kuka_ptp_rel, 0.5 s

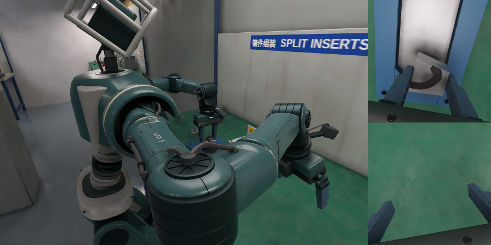R joints 58 102 -56 126 -94 71 32, 363 -434 149, 33 -3 -94, -9 -100 0, 110. L joints 82 14 -85 106 -97 95 -2, 364 -17 96, 1 0 -100, -100 7 -1, 49. Torso joints 394. Base. Camera -63 -682 514, 40 83 -39, 89 -45 -5

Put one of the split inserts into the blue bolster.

R: PTP_REL {A1 -0.01, A2 0.03, A3 -0.04, A4 -0.02, A5 0.01, A6 -0.07, A7 -0.04}
L: PTP_REL {A1 -2.62, A2 1.07, A3 -2.65, A4 1.26, A5 -3.38, A6 -2.43, A7 0.20}
L: GRIP(38.6)
